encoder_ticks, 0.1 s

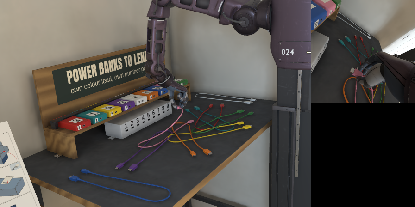R joints -12 114 -70 107 -54 45 -2, 43 -477 919, 0 0 -100, -89 46 0, 10, tips 13 28 104, 20 51 105, 5 50 105, -8 36 47, -18 35 43. Torso joints 747. Base. Camera 1119 243 1322, -76 -59 -29, -59 80 -9
1915,3342,1246,3268,1435,2564,2027,10,13,28,104,20,51,105,5,50,105,-8,36,47,-18,35,43,747,0,0,2048

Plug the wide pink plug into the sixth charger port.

1881,3347,1313,3315,1320,2565,2084,0,14,41,100,18,43,102,5,44,102,-8,36,47,-18,35,43,747,0,0,2048
